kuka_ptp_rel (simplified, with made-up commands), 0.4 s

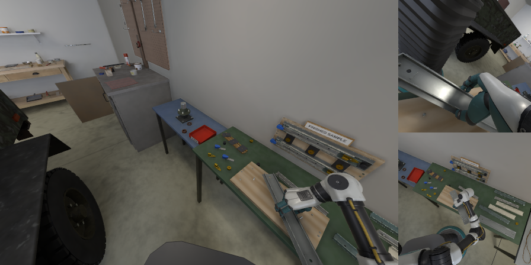R joints 9 40 106 82 -106 -76, 358 -307 89, -1 0 -100, -17 98 0, 49, tips 13 15 125, 25 78 126, 7 81 126, -10 43 56, -22 41 51. Torso joints 445. Base. Camera 75 11 698, 75 16 -64, 20 -98 0

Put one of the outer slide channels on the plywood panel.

PTP_REL {A1 -0.15, A2 0.33, A3 -0.10, A4 0.31, A5 0.27, A6 -0.21}
GRIP(34.1)
SET_base({forward -5.2, left -7.3, turn_left 1.41})
